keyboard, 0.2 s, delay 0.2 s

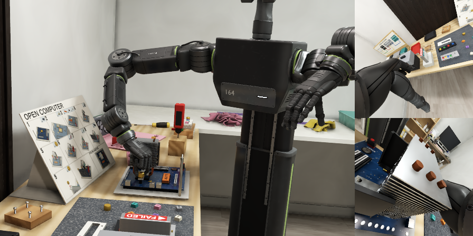R -92 451 1257, 0 100 -1, 95 -1 -30, 2, tips 2 28 105, 21 50 105, 6 37 59, -8 34 53, -18 34 48. L 283 162 829, 0 100 0, 90 0 44, 81, tips 13 10 103, 18 -89 104, 3 -90 105, -11 -90 102, -24 -88 86. Base. Camera 513, 1 20 98, 100 -6 0

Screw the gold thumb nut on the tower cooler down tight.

R> x2 thumb 1 0 -1
